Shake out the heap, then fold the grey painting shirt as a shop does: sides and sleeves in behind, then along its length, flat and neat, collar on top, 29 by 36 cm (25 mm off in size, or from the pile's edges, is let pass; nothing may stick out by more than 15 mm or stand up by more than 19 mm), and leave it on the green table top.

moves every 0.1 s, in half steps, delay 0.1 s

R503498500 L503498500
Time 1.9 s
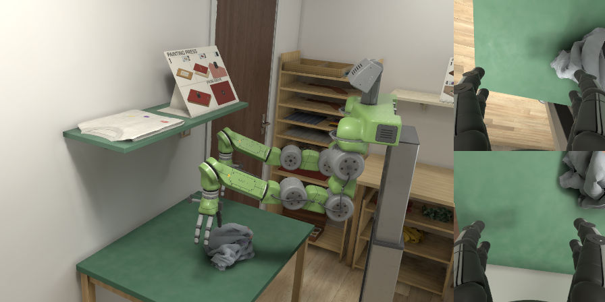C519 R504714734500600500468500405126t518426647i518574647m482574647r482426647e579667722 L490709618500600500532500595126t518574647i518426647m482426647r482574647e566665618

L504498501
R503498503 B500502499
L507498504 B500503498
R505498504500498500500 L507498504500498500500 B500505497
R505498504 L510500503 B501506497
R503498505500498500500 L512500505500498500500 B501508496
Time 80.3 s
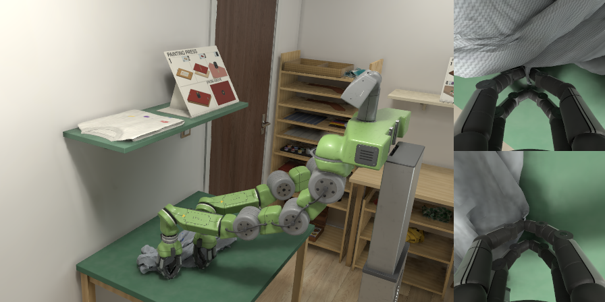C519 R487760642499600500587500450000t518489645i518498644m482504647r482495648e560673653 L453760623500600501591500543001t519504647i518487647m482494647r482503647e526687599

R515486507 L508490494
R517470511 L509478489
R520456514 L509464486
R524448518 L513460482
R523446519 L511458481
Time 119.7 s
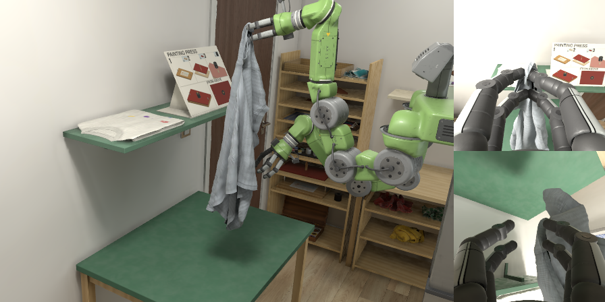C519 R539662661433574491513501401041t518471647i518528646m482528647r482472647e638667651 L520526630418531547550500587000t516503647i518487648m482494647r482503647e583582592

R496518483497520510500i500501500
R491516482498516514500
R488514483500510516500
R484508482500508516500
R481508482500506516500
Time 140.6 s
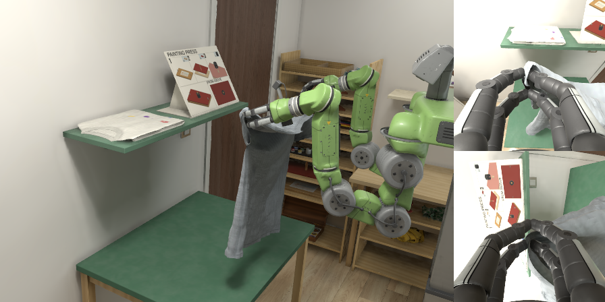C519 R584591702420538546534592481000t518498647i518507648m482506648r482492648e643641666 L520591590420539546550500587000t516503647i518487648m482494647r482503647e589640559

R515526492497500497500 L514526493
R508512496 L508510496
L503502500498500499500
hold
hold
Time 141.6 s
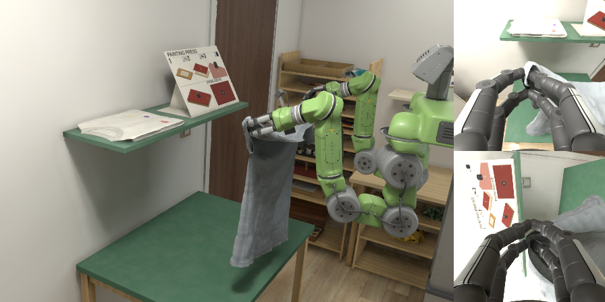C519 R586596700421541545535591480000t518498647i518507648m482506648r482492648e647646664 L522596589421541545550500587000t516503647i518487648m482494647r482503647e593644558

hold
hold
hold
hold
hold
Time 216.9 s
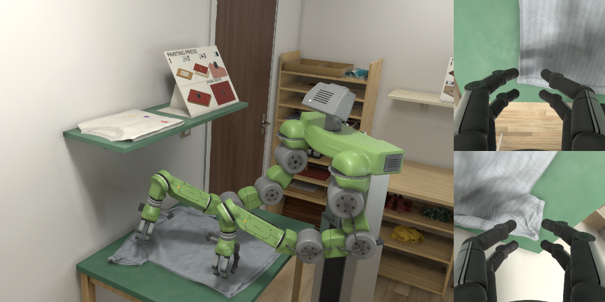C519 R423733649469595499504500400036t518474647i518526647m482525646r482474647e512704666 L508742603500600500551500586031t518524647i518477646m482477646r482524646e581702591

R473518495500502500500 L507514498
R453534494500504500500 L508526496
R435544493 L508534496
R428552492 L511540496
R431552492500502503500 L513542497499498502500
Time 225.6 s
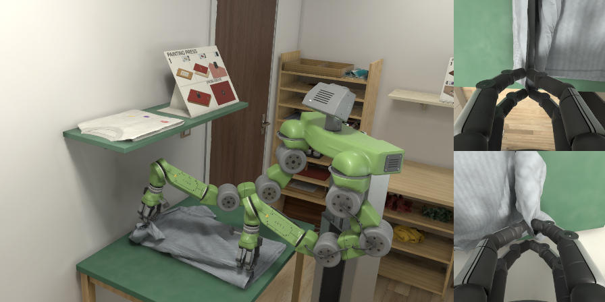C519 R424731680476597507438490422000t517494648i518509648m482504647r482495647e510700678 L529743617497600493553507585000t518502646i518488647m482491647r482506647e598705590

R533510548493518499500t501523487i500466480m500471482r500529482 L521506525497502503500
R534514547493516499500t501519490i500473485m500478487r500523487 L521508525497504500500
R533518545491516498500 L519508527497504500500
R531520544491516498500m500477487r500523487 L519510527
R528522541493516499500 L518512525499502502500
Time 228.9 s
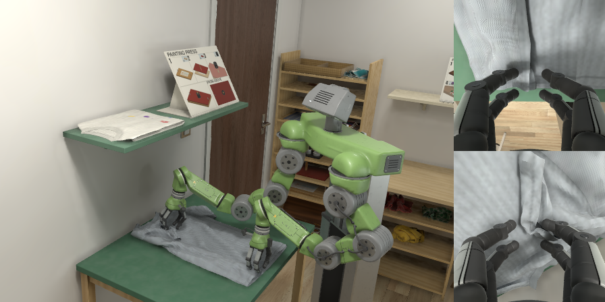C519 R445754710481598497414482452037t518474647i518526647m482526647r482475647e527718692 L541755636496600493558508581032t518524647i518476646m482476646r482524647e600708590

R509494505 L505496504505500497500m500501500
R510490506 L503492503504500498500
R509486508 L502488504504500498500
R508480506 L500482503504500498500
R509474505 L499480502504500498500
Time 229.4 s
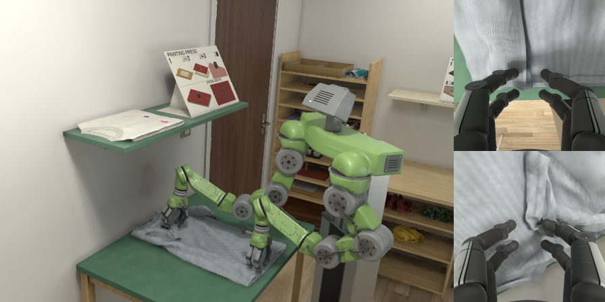C519 R447751712481598497414482452037t518474647i518526647m482526647r482475647e528718693 L541753637499600497559503581031t518523646i518477646m482477646r482524646e600707590

R513466500505498497500 L493476502
R517460496512496495500 L486474501503500500500e485498511
R520452491515494494500e498484493 L477472502e479500516
R525446489515494494500e498490493 L472472503e473494519
R525446489515494494500 L471472504501500498500
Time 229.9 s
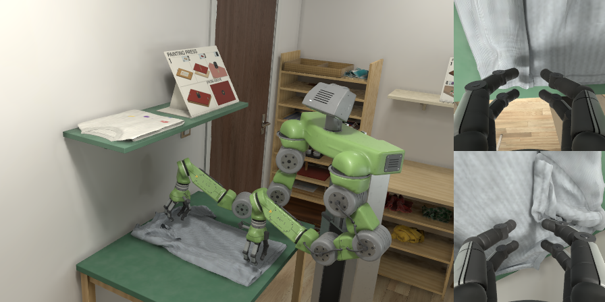C519 R451742711484599505416488448037t518474647i518526647m482526647r482474647e527715691 L537747638499600499559501581031t518523646i518477646m482477646r482524646e597705592

R523450491515494494500 L472474503
R520462491514494493500 L479482501
R515472494514494493500 L487486500
R508484496 L494492501
hold
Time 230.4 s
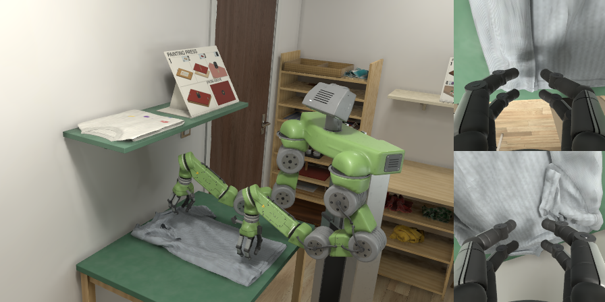C519 R455732710488598517418500442037t518474647i518526647m482526647r482474647e529709687 L531742639500600499559500581031t518523646i518477646m482477646r482524646e591702596

hold
hold
R497502497500496500500t500498500i500502500m500502500r500498500
R490504494500492500500
R480508493500492500500r500498500e484498500
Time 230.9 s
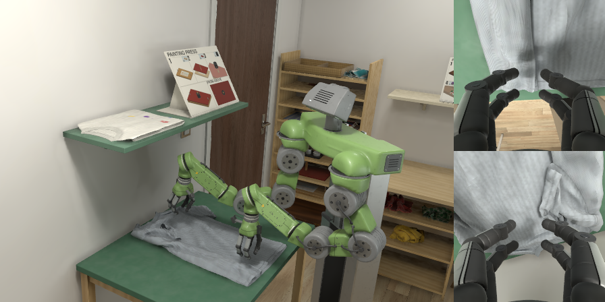C519 R454732710488598516419500441038t518473647i518527647m482527647r482474647e528709687 L531742639500600499559500581031t518523646i518477646m482477646r482524646e591702596

R471514491498492499500e482494500 L501500498
R464518491498490499500e477492499
R459520489498490499500
R459522489499490502500
R464522491499490502500
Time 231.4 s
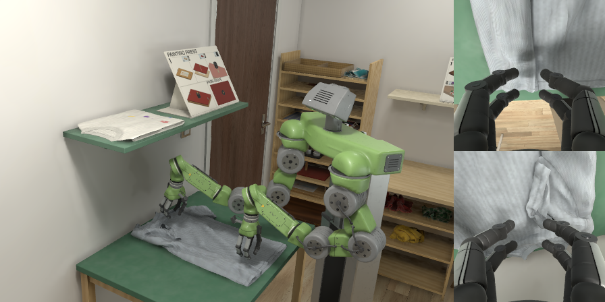C519 R444738707488598514425501434040t518472647i518528647m482528647r482472647e521708688 L531742639500600499559500581031t518523646i518477646m482477646r482524646e591702596

R472522493499490502500
R478520495497490500500
R484520497498492499500
R490520499498496499500
R494522498497496497500
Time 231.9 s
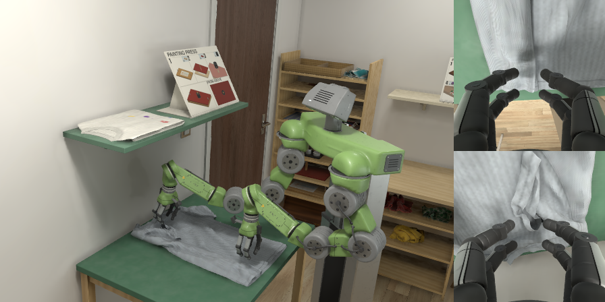C519 R438744706489599512430500428040t518472647i518528647m482528647r482472647e517708688 L531742639500600500559500581031t518523646i518477646m482477646r482524646e591702596

R496522499497496497500
R496520499497496497500
R497518497497498497500
R497512500497498497500
R500506500497496497500
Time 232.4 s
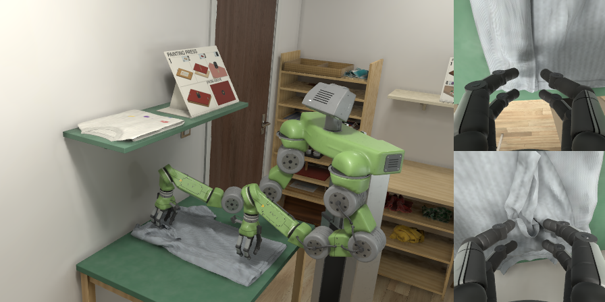C519 R436750706492599508432500426040t518472647i518528647m482528647r482472647e515708689 L531742639500600500559500581031t518523646i518477646m482477646r482524646e591702596

R503502500
hold
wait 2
R501498498
R500498497
hold
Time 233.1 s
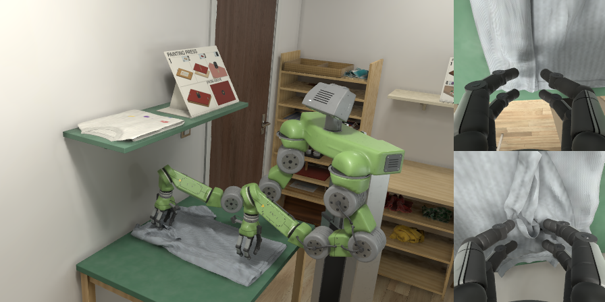C519 R436751706492599507433500425040t518472647i518528647m482528647r482472647e514708689 L531742639500600500559500581031t518523646i518477646m482477646r482524646e591702596

hold
hold
R500500503
R495504506500500503500
R491508508502500504500
R488512511
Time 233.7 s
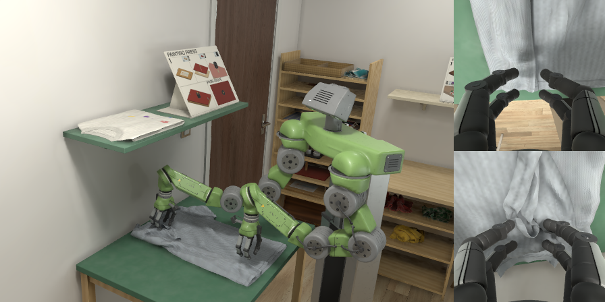C519 R435751707492599507433500425040t518472647i518528647m482528647r482472647e514708689 L531742639500600500559500581031t518523646i518477646m482477646r482524646e591702596

R490510509503500503500
R492506506
hold
R500498500
hold
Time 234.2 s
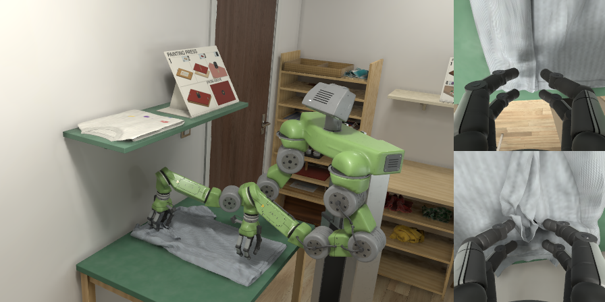C519 R432754709490599509433500425040t518472647i518528647m482528647r482472647e513707690 L531742639500600500559500581031t518523646i518477646m482477646r482524646e591702596

hold
Rt500504500i500497500m500497500r500503500
Rt500506500i500495500m500495500r500505500
Rt500506500i500495500m500495500r500505500
Rt500506500i500495500m500495500r500505500
Rt500506500i500495500m500495500r500505500
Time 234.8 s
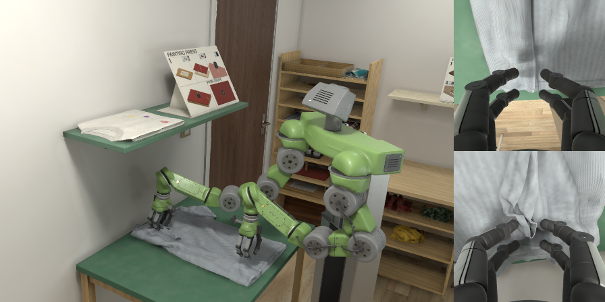C519 R432754709490599509433500425030t518478647i518523647m482523647r482477647e513707690 L531742639500600500559500581031t518523646i518477646m482477646r482524646e591702596

Rt500506500i500495500m500495500r500505500
Rt500506500i500495500m500495500r500505500
Rt500506500i500495500m500495500r500505500
Rt500506500i500495500m500495500r500505500
Rt500506500i500495500m500495500r500505500
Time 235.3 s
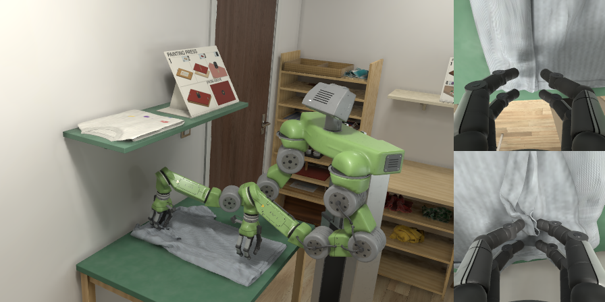C519 R432754709490599509433500425012t518488647i518516647m482515647r482485647e513707690 L531742639500600500559500581031t518523646i518477646m482477646r482524646e591702596

Rt500506500i500495500m500495500r500505500
Rt500506500i500495500m500494500r500505500
Rt500506500i500495500m500494500r500506500
Rt500506500i500494500m500494500r500506500
Ri500493499m500494500r500506500
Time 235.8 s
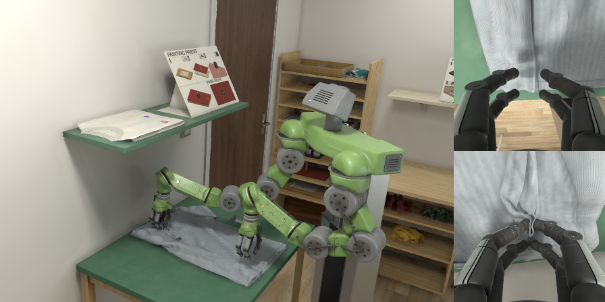C519 R432754709490599509433500425001t518495648i518512648m482507647r482492647e513707690 L531742639500600500559500581031t518523646i518477646m482477646r482524646e591702596

Ri500492499m500494500r500506500
Rt500504498i500496498m500493499r500507499
Rt500517491i500478489m500481489r500519489
Rt500528482i500463476m500465476r500534476
Rt500535474i500452464m500456463r500544463
Rt500535475m500457465r500543465
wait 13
R504494501502502501500
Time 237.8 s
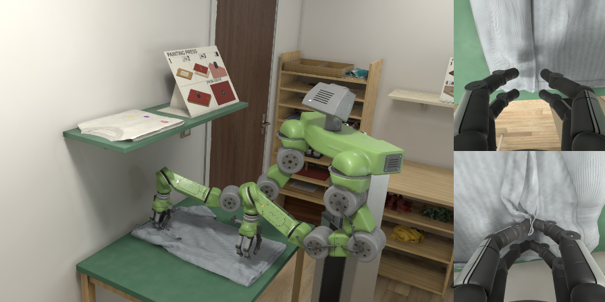C519 R432754709490599509433500425000t518496648i518511648m482504647r482495647e513707690 L531742639500600500559500581031t518523646i518477646m482477646r482524646e591702596

R507492504
R511488509500502500500
R514484514500502500500
R516482516500502500500
R516484518500502500500
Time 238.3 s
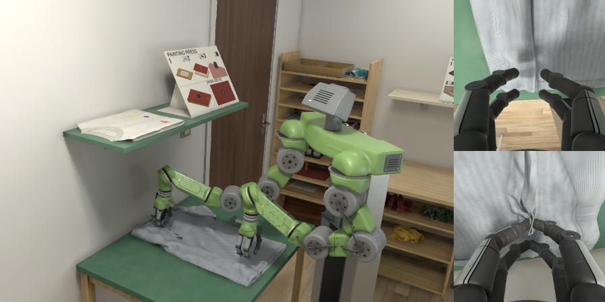C519 R434751711490599510432500427000t518496648i518511648m482504647r482495647e514708691 L531742639500600500559500581031t518523646i518477646m482477646r482524646e591702596

R517486517500502500500
R517490517500504500500
R517496517
R519500518500504500500
R522506518500504500500
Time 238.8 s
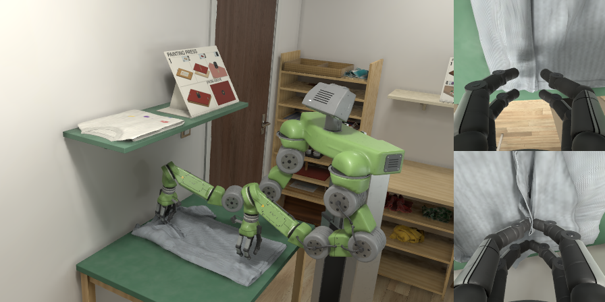C519 R438749716490599510430500428000t518496648i518511648m482504647r482495647e516708693 L531742639500600500559500581031t518523646i518477646m482477646r482524646e591702596

R523510519500504500500
R523512519500504500500
R523512519501504498500
R521512515501504498500
R520512514500504500500
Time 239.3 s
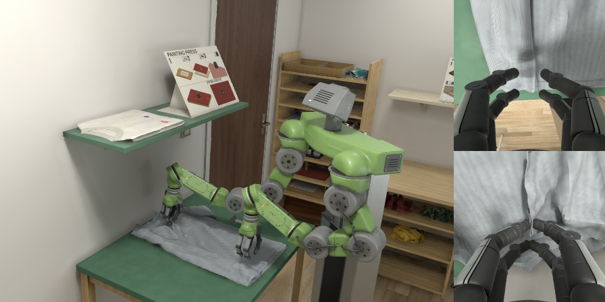C519 R443753722491599510427500431000t518496648i518511648m482504647r482495647e521712694 L531742639500600500559500581031t518523646i518477646m482477646r482524646e591702596

R515508510
R510504506500504500500
hold
hold
hold
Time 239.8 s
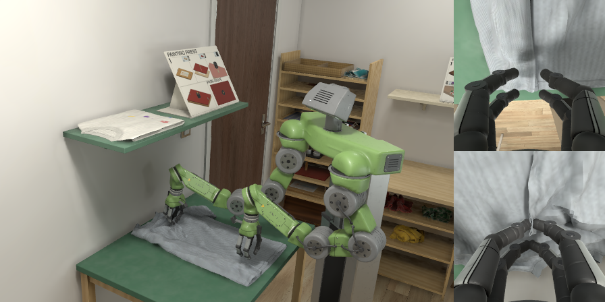C519 R445754724491599510426500433000t518496648i518511648m482504647r482495647e522713695 L531742639500600500559500581031t518523646i518477646m482477646r482524646e591702596

hold
R503498500t500530479i500457469m500462470r500538470
R504498501t500511490i500476486m500482487r500518487
R505500504t500488498i500503497m500509498r500491498
R506500505t500481499i500514499m500519500r500481500
R506502505t500480501i500518501
R509502505t500488501i500513502
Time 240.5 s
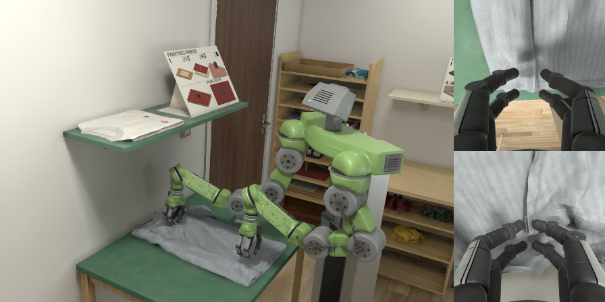C519 R446755725491599510426500433026t518478647i518520646m482519646r482481646e523713695 L531742639500600500559500581031t518523646i518477646m482477646r482524646e591702596

R509500505t500497500i500504501
R508498506t500501500
R508492506
R508488506t500501500
R507484504
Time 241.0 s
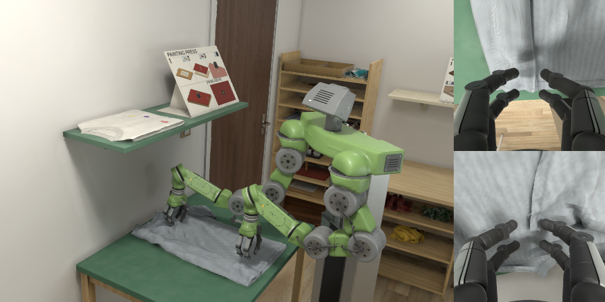C519 R448755726491599510426500433033t518476647i518524647m482524647r482476646e524714696 L531742639500600500559500581031t518523646i518477646m482477646r482524646e591702596

R509480502
R510472501503496503500
R511468496505494504500
R512462492506492505500
R512458489505492507500
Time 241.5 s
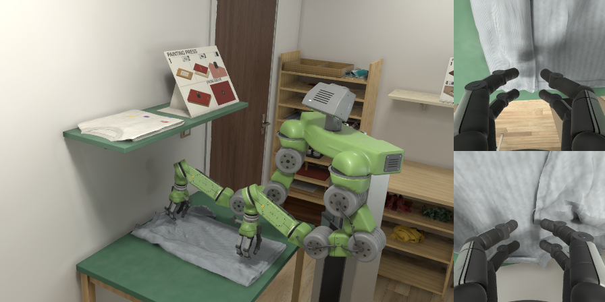C519 R450748726488598513428500430032t518476647i518524647m482524647r482476646e526713695 L531742639500600499559500581031t518523646i518477646m482477646r482524646e591702596

R512456489503494505500
R510460491505494504500
R509468492505492504500
R508478494505494504500
R505488497503496503500
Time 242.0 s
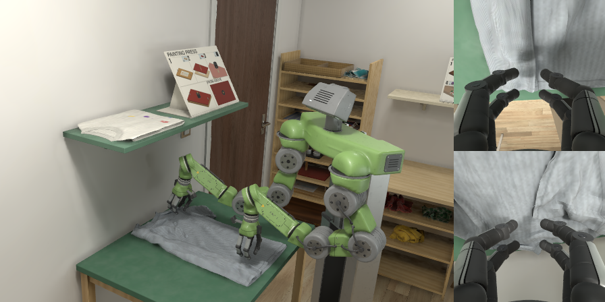C519 R452739724483597515433500426032t518476647i518524647m482524647r482476646e528713694 L531742639500600499559500581031t518523646i518477646m482477646r482524646e591702596

hold
hold
hold
hold
R504498493500492500500t500499500i500501500m500501500r500499500 L496498492500514500500t500505500i500495500m500495500r500504500
R504498485498482499500 L491500482500526500500
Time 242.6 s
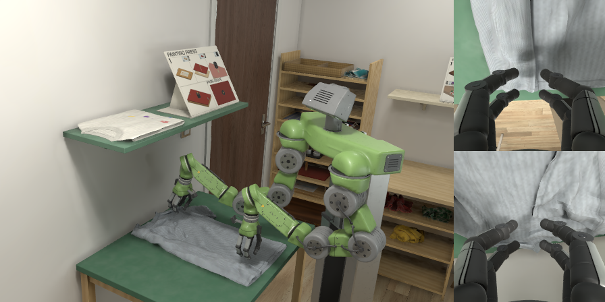C519 R452738724482597516435500424033t518476647i518524647m482524647r482476646e529713693 L530742638500600499562500579032t518524646i518476647m482476646r482524646e591702596

R505498473500478497500m500501500 L482500469500532500500i500496500r500504500
R506498461500478497500 L472500459500532500500
R508500450498478499500 L463498448502530501500
R509500442498478499500 L457498439500530500500
R511500434498478496500 L451498431500532500500
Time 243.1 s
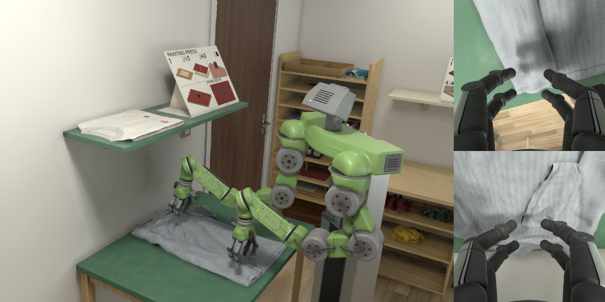C519 R453739713481598511452500412034t518475647i518525647m482525647r482475646e531713690 L522742627500600500581500558040t518528646i518472647m482472646r482528647e588704594

R512498427498480496500 L448500428500532500500
R513500425498480499500 L448500425499532502500e469502490
R516502422498478499500 L448498425499532502500e469496490
R517500420497478497500e510502485 L449498427499532502500e469490487
R517500420498478496500e503504487 L452498429499530502500e467488486
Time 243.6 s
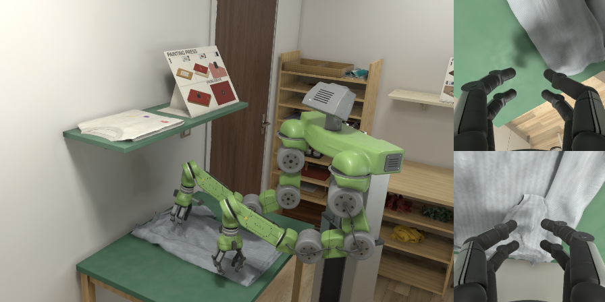C519 R457739693482598506470500405034t518475647i518525647m482525647r482475646e536714683 L508742607501600500595499532040t518528646i518472647m482472646r482528647e579703592

R516502425500478497500 L456498434500530503500e467490486
R516502428498478499500e506504487 L457496436500532503500e466488485
R520500429498474496500e503506490 L457496433499532502500e463488482
R522500427498470496500 L455496432499532502500e459492481
R520500426500470497500 L454496433499532502500e457492480
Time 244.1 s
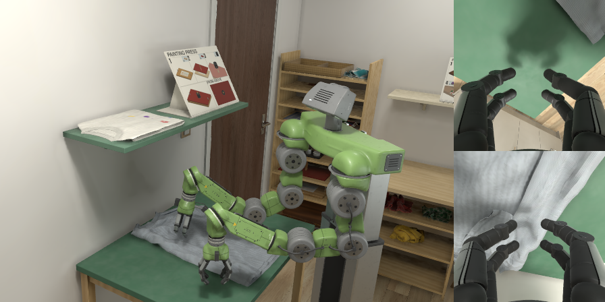C519 R461740675483599502489500401034t518475647i518525647m482525647r482475646e538716678 L497742591501600500600499507040t518528646i518472647m482472646r482528647e572700588

R521502421501470496500 L454494430499532502500e454490477
R527504418499468494500 L455494432499532502500
R529502418498468496500 L457494433500532503500
R531502419498468496500 L460494433500532503500
R533502423501468496500 L463492435499532502500
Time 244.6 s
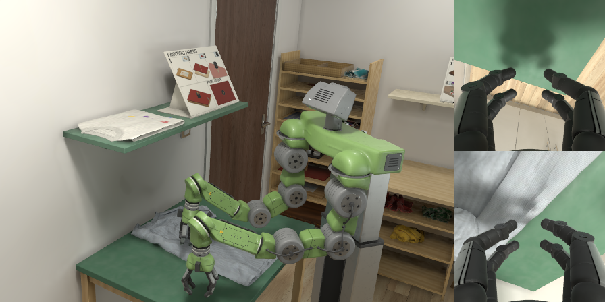C519 R468741652487599498521501402034t518475647i518525647m482525647r482475646e542715671 L483741571500600501597500475040t518528646i518472647m482472646r482528647e557698580

R536502426501468496500 L466492438499532502500
R539502431500470497500 L471492442499530502500
R543502439498470496500 L475492443496526505500
R546498448499468494500 L476490444491524508500
R554500454501468496500 L478490442490522509500
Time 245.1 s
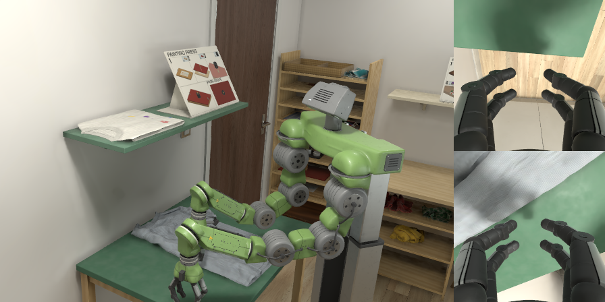C519 R477742636491600496545500411034t518475647i518525647m482525647r482475646e545714668 L476739556499600499588500453040t518528646i518472647m482472646r482528647e550696575

R560500456503470497500 L477488440490520509500
R568500455503472497500 L477488440490520509500
R575500453503472497500 L478488442490522509500
R580500454501470496500 L478488445491522511500
R581500456501470496500 L480486446491520511500e490508478
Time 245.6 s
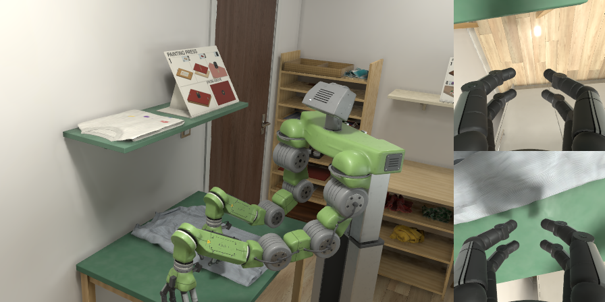C519 R497742622495600497570501429034t518475647i518525647m482525647r482475646e555711667 L468737539489599491575502434040t518528646i518472647m482472646r482528647e545696568

R579500459503470497500 L483486452490520509500
R573500462503472497500 L485488456490522509500
R565498466501472496500 L487488463490522509500
R557500472502470494500 L490492471490520509500
R542500481504470495500 L494494479490520509500
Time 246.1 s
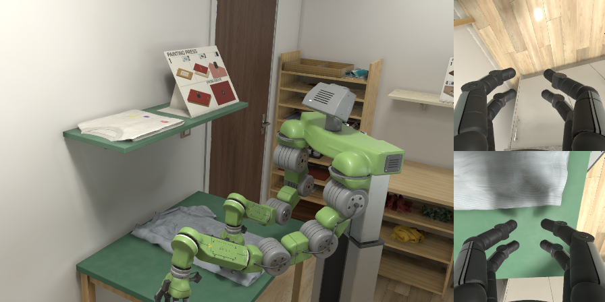C519 R515742613498600499587501450034t518475647i518525647m482525647r482475646e562709668 L464734527479597485561501421040t518528646i518472647m482472646r482528647e545698563

R527500489503472497500 L497496487491520508500
R512500495 L501498496493512505500
R503498500500494500500
R500498503
hold
